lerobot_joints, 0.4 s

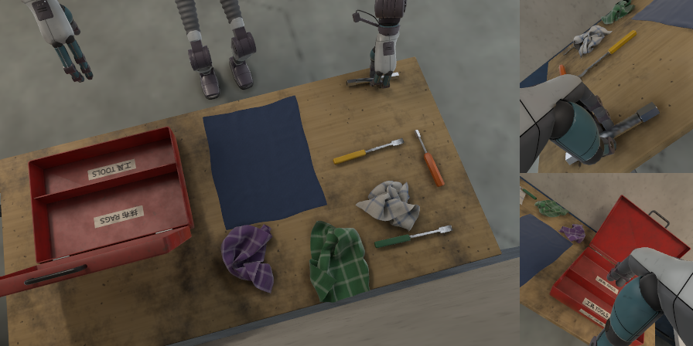R joints 55 103 19 126 -79 83 -140, 523 -399 1171, 0 0 -100, 100 0 0, 119, tips 21 -14 152, 30 130 154, 6 130 155. L joints 114 86 -83 117 70 -51 28, 673 447 821, 0 0 -100, -99 16 0, 13, tips 22 -42 153, 30 -75 154, 5 -76 154. Torso joints 283. Base. Camera 1243 -107 2020, -29 6 -96, 31 95 -4
{"right_j1.pos": 54.9, "right_j2.pos": 103.4, "right_j3.pos": 18.9, "right_j4.pos": 126.3, "right_j5.pos": -79.5, "right_j6.pos": 82.7, "right_j7.pos": -140.1, "right_grip.pos": 100, "right_thumb_x.pos": 21.3, "right_thumb_y.pos": -13.5, "right_thumb_z.pos": 151.9, "right_index_x.pos": 30.0, "right_index_y.pos": 129.5, "right_index_z.pos": 153.6, "right_middle_x.pos": 5.7, "right_middle_y.pos": 130.2, "right_middle_z.pos": 154.5, "left_j1.pos": 114.0, "left_j2.pos": 85.9, "left_j3.pos": -83.5, "left_j4.pos": 117.2, "left_j5.pos": 70.2, "left_j6.pos": -51.5, "left_j7.pos": 28.3, "left_grip.pos": 11, "left_thumb_x.pos": 21.6, "left_thumb_y.pos": -42.2, "left_thumb_z.pos": 152.8, "left_index_x.pos": 29.9, "left_index_y.pos": -75.2, "left_index_z.pos": 154.3, "left_middle_x.pos": 5.4, "left_middle_y.pos": -75.7, "left_middle_z.pos": 153.8, "t1.pos": 282.5, "forward.pos": 0.0, "left.pos": 0.0, "turn_left.pos": 0.0}

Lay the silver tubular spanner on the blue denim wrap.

{"right_j1.pos": 55.0, "right_j2.pos": 103.4, "right_j3.pos": 18.9, "right_j4.pos": 126.3, "right_j5.pos": -79.5, "right_j6.pos": 82.8, "right_j7.pos": -140.1, "right_grip.pos": 100, "right_thumb_x.pos": 21.2, "right_thumb_y.pos": -13.5, "right_thumb_z.pos": 151.9, "right_index_x.pos": 30.0, "right_index_y.pos": 129.5, "right_index_z.pos": 153.6, "right_middle_x.pos": 5.7, "right_middle_y.pos": 130.2, "right_middle_z.pos": 154.5, "left_j1.pos": 115.3, "left_j2.pos": 85.9, "left_j3.pos": -81.2, "left_j4.pos": 117.6, "left_j5.pos": 72.3, "left_j6.pos": -54.6, "left_j7.pos": 27.6, "left_grip.pos": 0, "left_thumb_x.pos": 23.6, "left_thumb_y.pos": -61.5, "left_thumb_z.pos": 146.3, "left_index_x.pos": 29.4, "left_index_y.pos": -63.3, "left_index_z.pos": 150.4, "left_middle_x.pos": 5.7, "left_middle_y.pos": -69.9, "left_middle_z.pos": 151.2, "t1.pos": 282.5, "forward.pos": 0.1, "left.pos": -0.1, "turn_left.pos": 0.0}
